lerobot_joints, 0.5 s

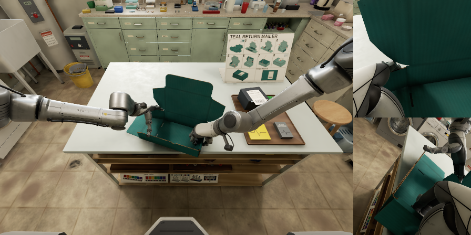R joints 89 49 -136 110 -39 -12 119, 492 -113 829, 7 -5 -100, 33 94 -3, 20, tips 16 36 133, 25 72 135, 7 71 134, -11 71 131. L joints 66 55 -97 109 47 -28 91, 586 93 848, -31 -43 -84, -95 22 24, 104, tips 6 39 115, 25 -142 112, 7 -143 113, -11 -143 108. Torso joints 760. Base. Head 0 50. Camera 129 0 1454, 64 0 -77, 0 -100 0
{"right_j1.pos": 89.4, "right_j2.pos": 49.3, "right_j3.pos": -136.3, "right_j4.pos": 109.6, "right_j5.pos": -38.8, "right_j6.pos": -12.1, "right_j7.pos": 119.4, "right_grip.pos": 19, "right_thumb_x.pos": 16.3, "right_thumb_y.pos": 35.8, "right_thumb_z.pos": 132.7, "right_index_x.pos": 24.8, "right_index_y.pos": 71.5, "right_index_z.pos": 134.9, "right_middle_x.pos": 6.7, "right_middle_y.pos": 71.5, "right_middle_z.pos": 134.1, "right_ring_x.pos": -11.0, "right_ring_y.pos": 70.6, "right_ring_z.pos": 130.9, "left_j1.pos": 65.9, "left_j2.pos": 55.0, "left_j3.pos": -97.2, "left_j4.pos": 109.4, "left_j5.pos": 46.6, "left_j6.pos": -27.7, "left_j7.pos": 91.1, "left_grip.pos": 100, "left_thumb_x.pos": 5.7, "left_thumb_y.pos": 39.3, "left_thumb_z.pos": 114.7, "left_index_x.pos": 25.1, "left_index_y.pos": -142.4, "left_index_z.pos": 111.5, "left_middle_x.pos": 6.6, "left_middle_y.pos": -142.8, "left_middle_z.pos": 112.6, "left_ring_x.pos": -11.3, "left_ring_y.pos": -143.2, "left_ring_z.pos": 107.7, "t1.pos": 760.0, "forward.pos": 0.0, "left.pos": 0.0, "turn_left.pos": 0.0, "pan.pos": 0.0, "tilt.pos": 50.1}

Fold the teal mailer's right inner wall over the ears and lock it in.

{"right_j1.pos": 98.7, "right_j2.pos": 38.0, "right_j3.pos": -146.6, "right_j4.pos": 110.9, "right_j5.pos": -14.4, "right_j6.pos": -13.3, "right_j7.pos": 107.4, "right_grip.pos": 2, "right_thumb_x.pos": 18.0, "right_thumb_y.pos": 57.0, "right_thumb_z.pos": 125.2, "right_index_x.pos": 22.9, "right_index_y.pos": 56.1, "right_index_z.pos": 130.5, "right_middle_x.pos": 6.7, "right_middle_y.pos": 66.6, "right_middle_z.pos": 133.2, "right_ring_x.pos": -11.0, "right_ring_y.pos": 66.8, "right_ring_z.pos": 129.9, "left_j1.pos": 62.9, "left_j2.pos": 55.0, "left_j3.pos": -95.3, "left_j4.pos": 108.7, "left_j5.pos": 41.8, "left_j6.pos": -27.2, "left_j7.pos": 92.4, "left_grip.pos": 100, "left_thumb_x.pos": 7.7, "left_thumb_y.pos": 23.6, "left_thumb_z.pos": 126.3, "left_index_x.pos": 24.1, "left_index_y.pos": -141.7, "left_index_z.pos": 111.8, "left_middle_x.pos": 6.7, "left_middle_y.pos": -142.2, "left_middle_z.pos": 112.5, "left_ring_x.pos": -11.3, "left_ring_y.pos": -143.6, "left_ring_z.pos": 108.3, "t1.pos": 757.2, "forward.pos": 0.0, "left.pos": 0.0, "turn_left.pos": 0.0, "pan.pos": -0.1, "tilt.pos": 50.0}
